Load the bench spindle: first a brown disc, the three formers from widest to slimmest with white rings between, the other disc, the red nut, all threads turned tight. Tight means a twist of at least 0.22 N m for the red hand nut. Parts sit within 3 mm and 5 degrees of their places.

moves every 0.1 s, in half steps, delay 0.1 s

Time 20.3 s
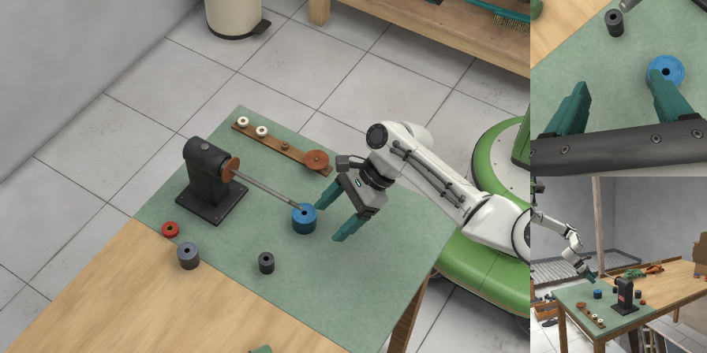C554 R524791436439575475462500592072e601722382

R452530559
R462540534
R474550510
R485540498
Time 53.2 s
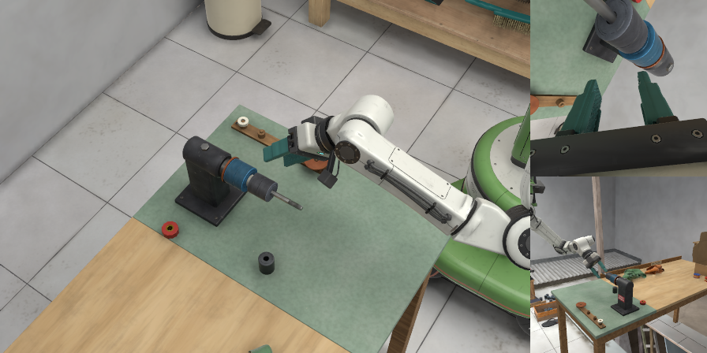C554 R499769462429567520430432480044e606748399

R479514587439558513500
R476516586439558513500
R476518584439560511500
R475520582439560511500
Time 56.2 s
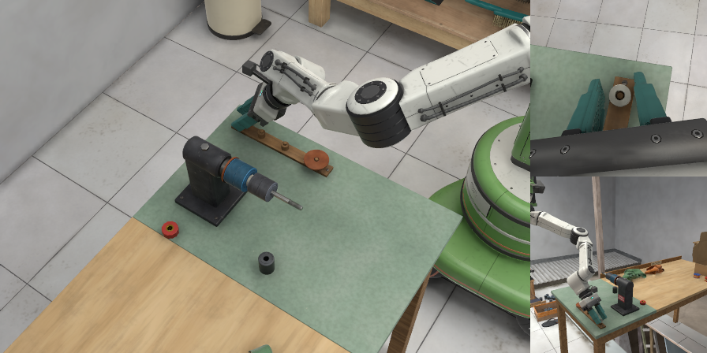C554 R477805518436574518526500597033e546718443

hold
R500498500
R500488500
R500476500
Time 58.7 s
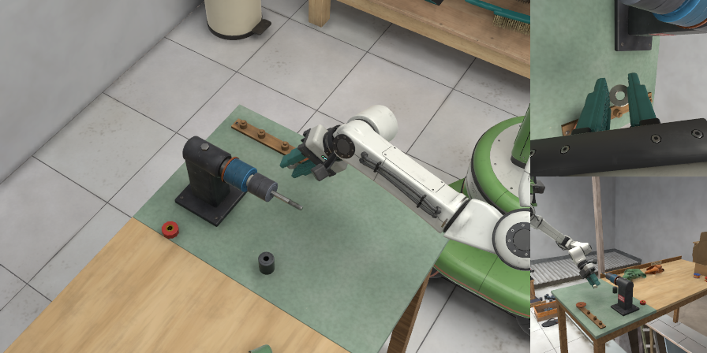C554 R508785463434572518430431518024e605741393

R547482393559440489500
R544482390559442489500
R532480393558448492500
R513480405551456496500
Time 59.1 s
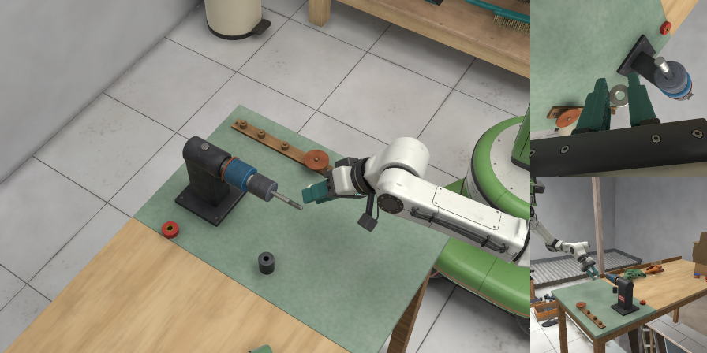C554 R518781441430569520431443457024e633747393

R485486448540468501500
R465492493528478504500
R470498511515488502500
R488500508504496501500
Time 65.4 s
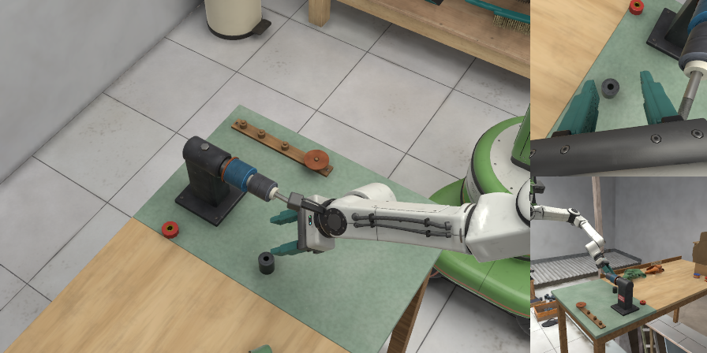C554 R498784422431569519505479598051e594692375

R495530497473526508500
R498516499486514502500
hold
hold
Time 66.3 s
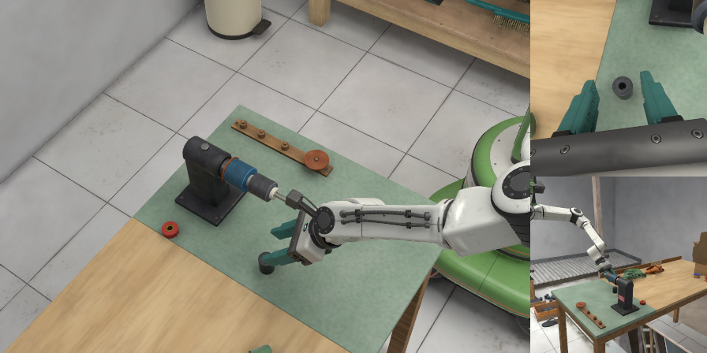C554 R497791421431570519526500596051e588692378

R477556508
R477560507501498502500
R483546505
R490524503
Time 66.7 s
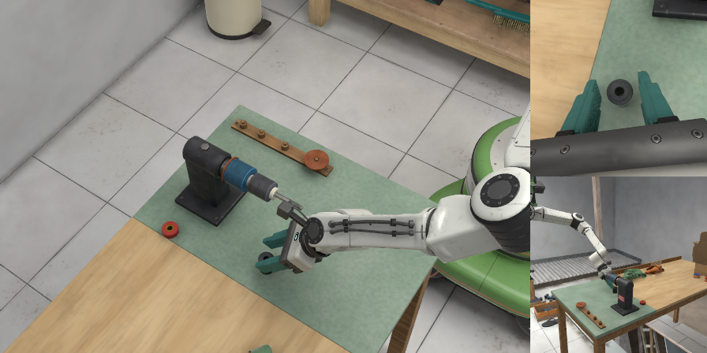C554 R492802422431569519526500597046e584701381

R494508502
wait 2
R502498499500500500460
R500498500500500500460
R500498500500500500460
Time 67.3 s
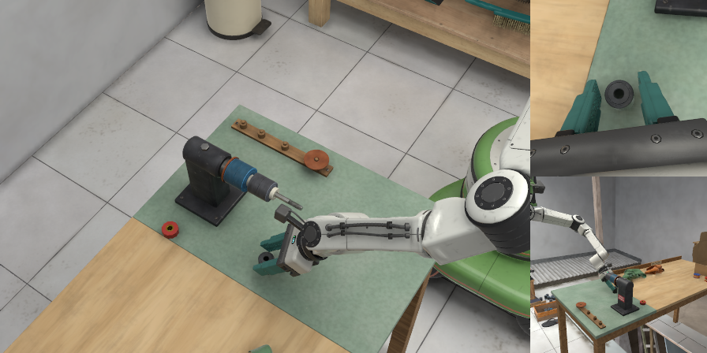C554 R491804422430569519526500597046e583704383

hold
hold
R500500500500500500460
hold
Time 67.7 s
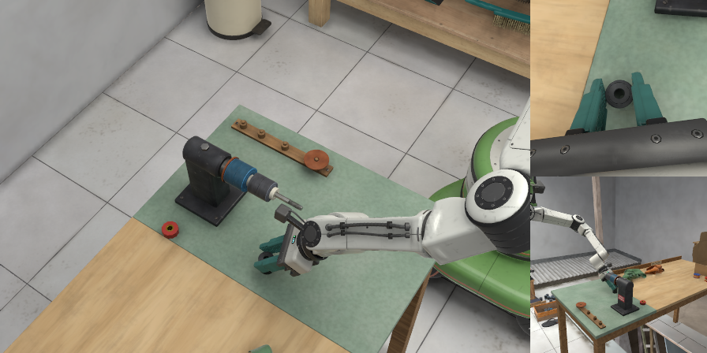C554 R491804422430569519526500597032e583704383

hold
R500498500
R500488500
R500476500
R500470500
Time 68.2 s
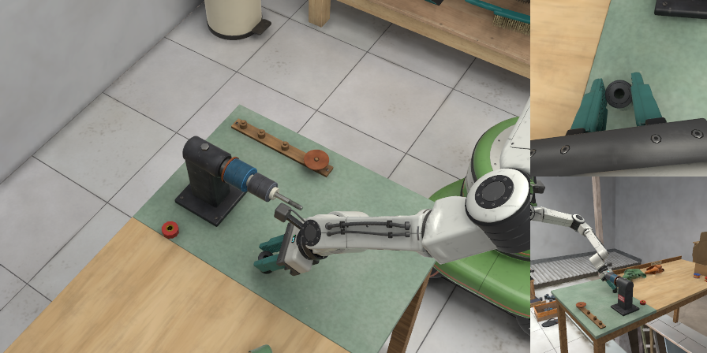C554 R491802422430569518526500597032e583703383

R501470502e504478493
R500480500e503486495
Re503492497
R501498502
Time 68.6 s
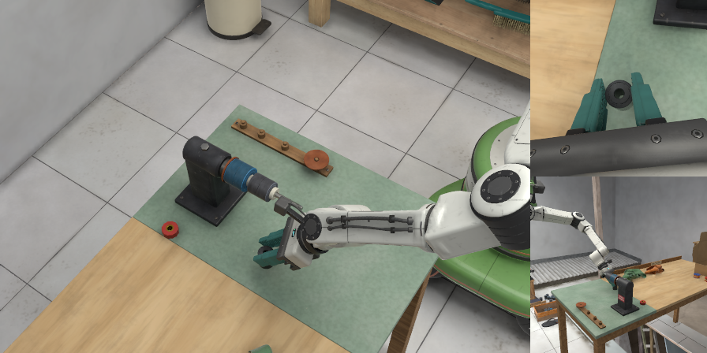C554 R491798422430569519526500597032e584699381

hold
hold
R508490498510490497500
R515478496521478494500
R529472492535466492500
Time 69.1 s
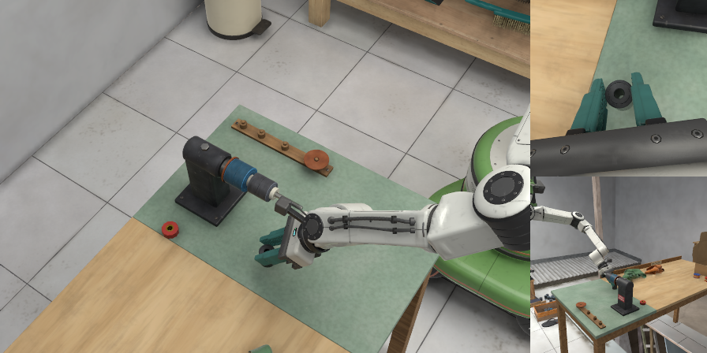C554 R492796422430569518521495598032e584698381

R539472491545456491500e576522468
R547474489553448489500e593540470
R551476490557446488500e597546477
R551478490558444486500e598548485
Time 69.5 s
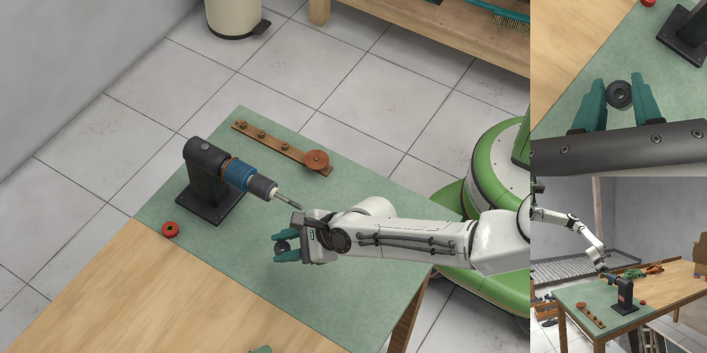C554 R501791420429568518487462591032e599702375

R549480490558444486500e596554494
R548480493559444488500e596556502
R548480493559444488500e594558511
R548480493560444485500e593560519
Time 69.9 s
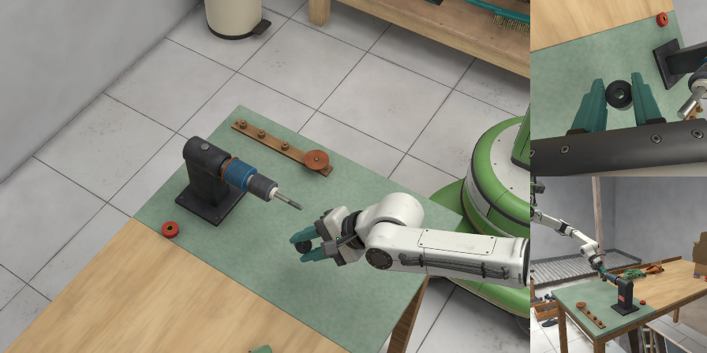C554 R512786418429568518450432554032e620713373

R548482495560444485500e589560527
R548480499560444485500
R547478503558444486500
R537478514558444486500
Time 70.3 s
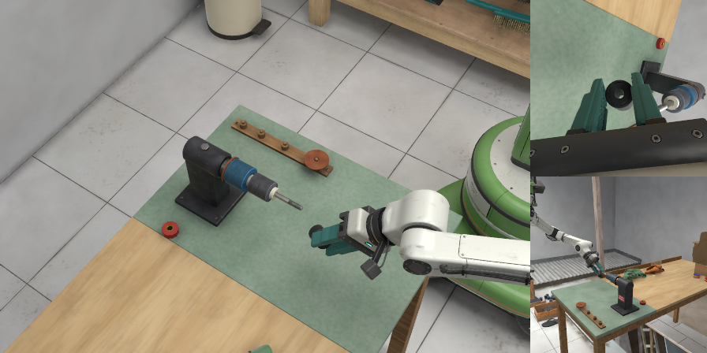C554 R522782417428567518431428496032e639726378

R524476525558446486500
R499482534556450486500
R477490536551454488500
R467496532541462490500
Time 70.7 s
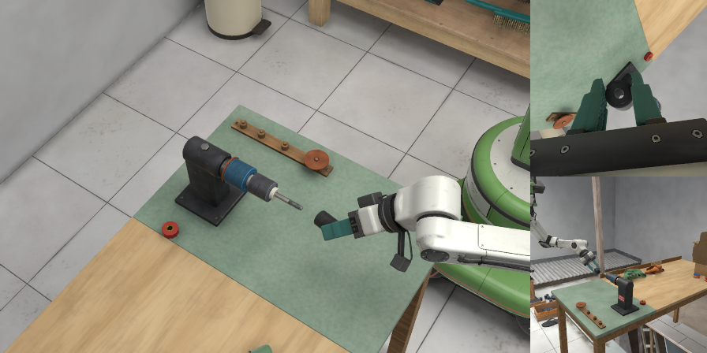C554 R525778423428567519437448443032e648740389

R473498522529472492500
R484500511515484496500
hold
hold
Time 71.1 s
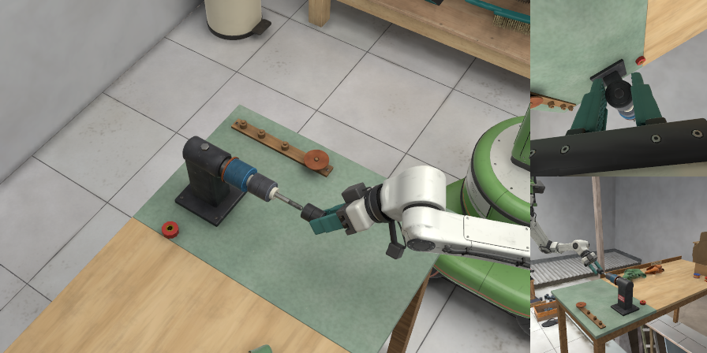C554 R520778427428567518446463424032e642750397

R500500500500500500500
hold
R499498502
R497498503
R493498506
R491500507
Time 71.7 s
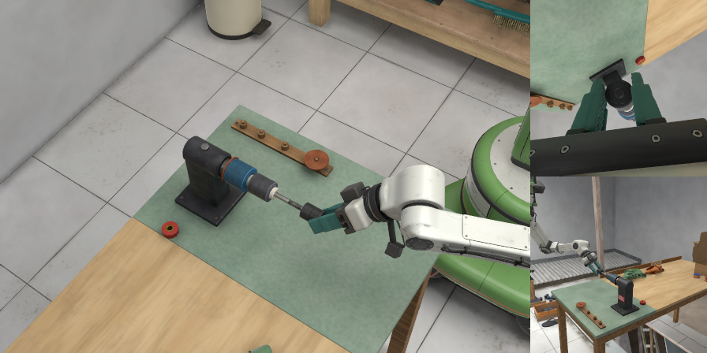C554 R519778427428567518446463424032e642750397

R491500507
R493500504
hold
R499498502
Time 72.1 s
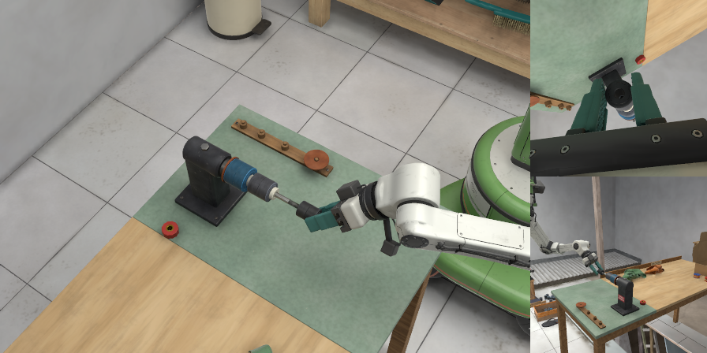C554 R518778428428567518446463424032e640751398

hold
hold
R497500503
R490500507
R480500512
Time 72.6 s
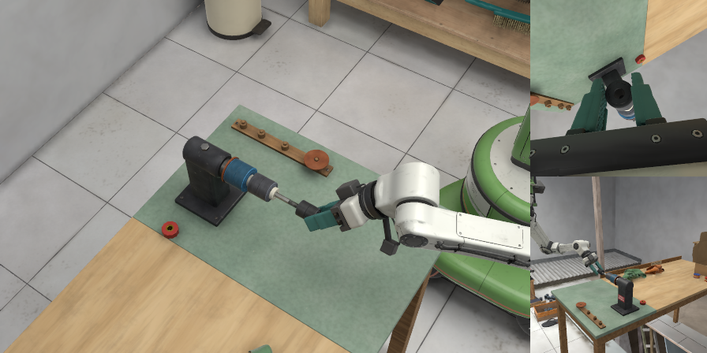C554 R517778428428567518446463424032e639751398

R474500518
R469500523
R464500527
R462498527
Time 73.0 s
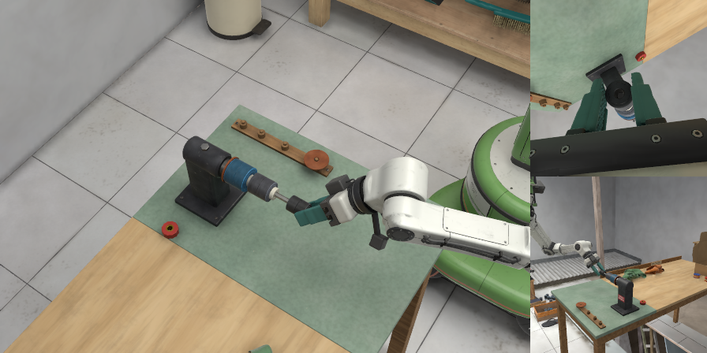C554 R513778432428567518446463424032e634752399

R453498532
R453498532
R474502518
hold
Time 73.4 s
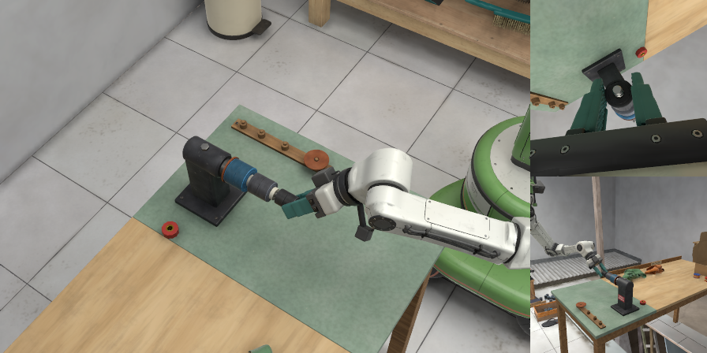C554 R506778437428567518446463424032e626754400

hold
R499500502500500500519
hold
hold
hold
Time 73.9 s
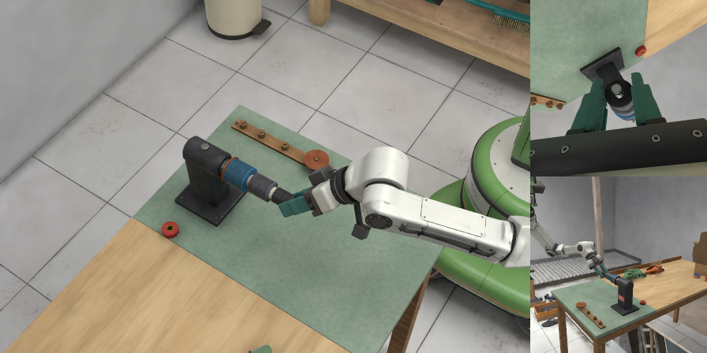C554 R505778437428567518447463424032e625754401

hold
hold
R504496499
R515486496496504501500
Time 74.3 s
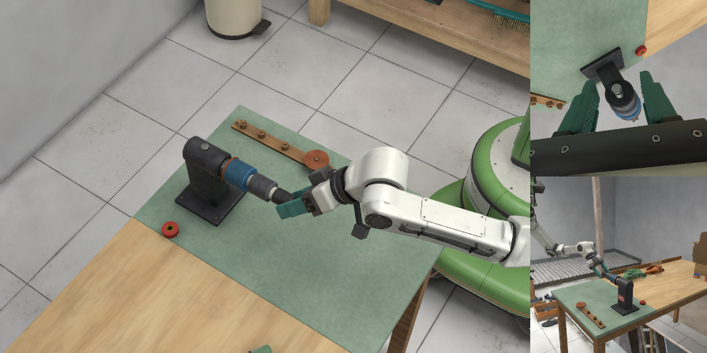C554 R505778437428567518447463424051e625754401

R531474498490510503500
R541472511473524508500
R544478529457540510525
R540492547445550511500
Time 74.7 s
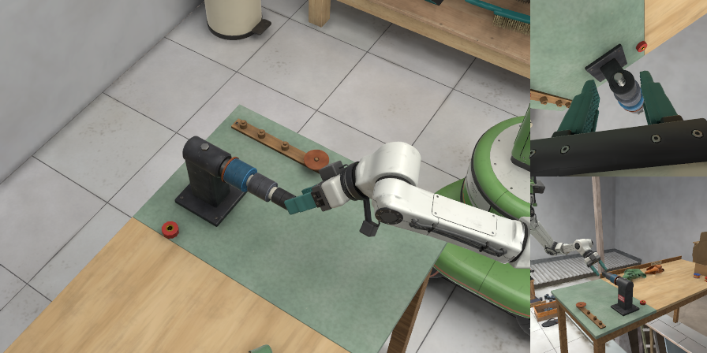C554 R511774437428567518441454433051e629751397

R531504560441554512500
R524512564439556513500
R520516563439558513500
R515518562439558513500e442462477
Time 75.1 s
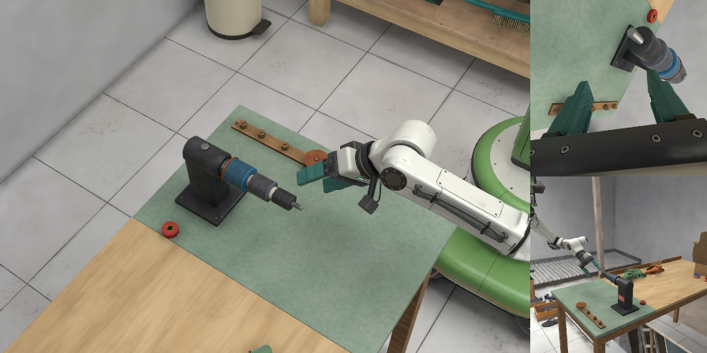C554 R518774449428567517430430484070e626741388

R513520561439556513500
R512522559439556511500
R510522557439556511500
R508524558440558509500
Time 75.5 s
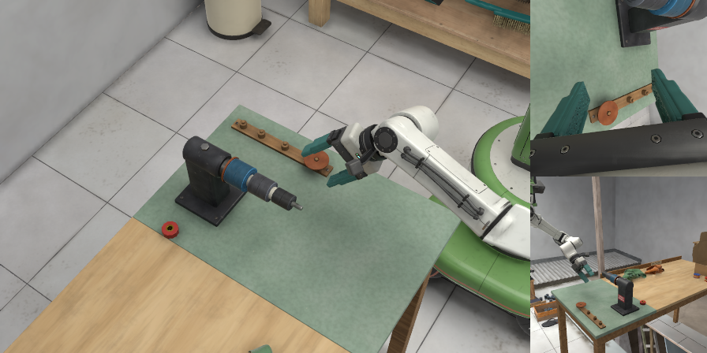C554 R521778462429569517443431544076e612733384

R509526560440558509500
R509528560440556507500
R509530562441556504500
R506532559444552501500
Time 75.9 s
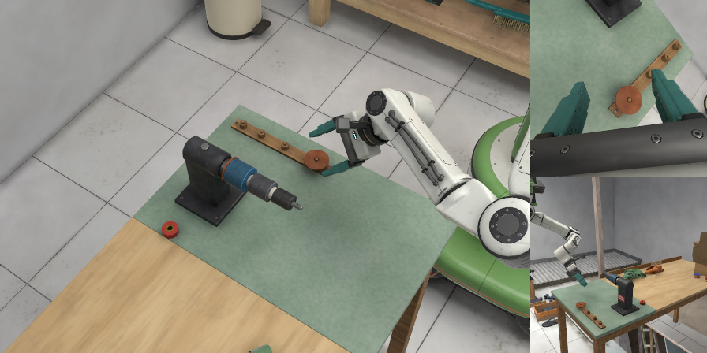C554 R523784474431571515476458588076e589724388

R505532553449546498500
R506530542461534494500
R504524528471524492500
R502514514
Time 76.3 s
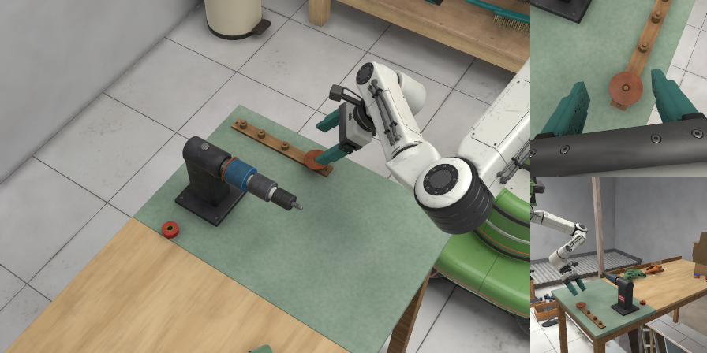C554 R524791485436576510508493599076e567717401

R501504504495504497500
R502500499499500498500
R500500500
hold
